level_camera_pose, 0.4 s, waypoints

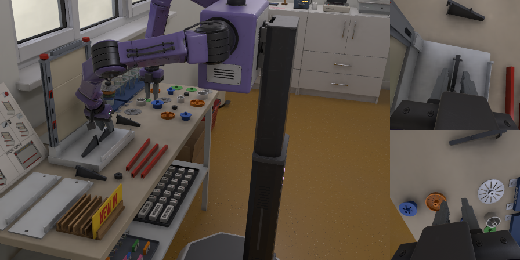R -171 659 1807, 0 100 0, -96 -1 27, 27. L -322 693 1541, 15 84 52, 96 0 -27, 27. Base. Camera 1521, 1 41 91, 100 -3 0
R457665702500600500404499527027 L419673635515584552596500473027 B500500500

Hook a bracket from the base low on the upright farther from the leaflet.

L420678638515584553596500473027 B500500501
